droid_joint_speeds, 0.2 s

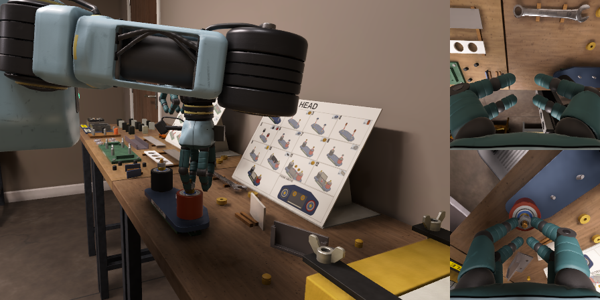R joints 83 44 -89 129 -97 90 -146, 342 -105 111, 0 0 -100, 63 78 0, 15, tips 18 -16 131, 19 15 131, -19 10 130, -19 -10 130. L joints 106 66 -96 116 -80 94 -39, 423 261 205, 0 -1 -100, 2 -100 1, 24, tips 19 20 109, 19 -20 109, -19 -19 109, -19 20 109. Torso joints 734. Base. Camera 62 -745 334, 46 86 -21, 88 -47 3

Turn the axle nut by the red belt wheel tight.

[-0.09, 0.08, 0.08, 0.13, -0.03, 0.06, 1.95, 1.00, -0.002, 0.033, -0.016, 0.000, -0.050, -0.027, 0.000, -0.049, -0.027, 0.000, 0.051, -0.026, 0.00, 0.01, 0.00, 0.00, 0.00, 0.00, 0.00, 0.79, 0.000, 0.000, 0.000, 0.000, 0.000, 0.000, 0.000, 0.000, 0.000, 0.000, 0.000, 0.000, 0.000, 0.000, 0.000, 0.00]
